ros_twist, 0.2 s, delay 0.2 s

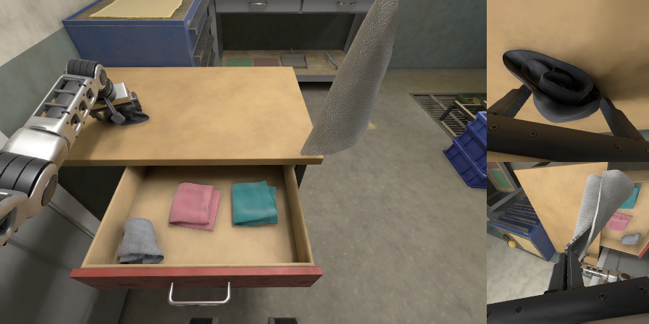R 463 -204 1188, 49 51 -70, -82 -1 -58, 3. L 689 392 819, 51 21 -84, -39 92 -1, 110. Base. Head 0 49. Camera 118 0 1229, 66 0 -75, 0 -100 0

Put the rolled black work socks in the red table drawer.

right_twist: {linear: {x: 0.000, y: 0.000, z: 0.000}, angular: {x: 0.00, y: 0.00, z: 0.00}}
right_gripper: {position: 0.000}
left_twist: {linear: {x: -0.006, y: -0.006, z: -0.004}, angular: {x: 0.04, y: 0.04, z: 0.00}}
left_gripper: {position: 0.092}
cmd_vel: {linear: {x: 0.000, y: 0.000}, angular: {z: 0.00}}
head: {pan: 0.00, tilt: 0.00}
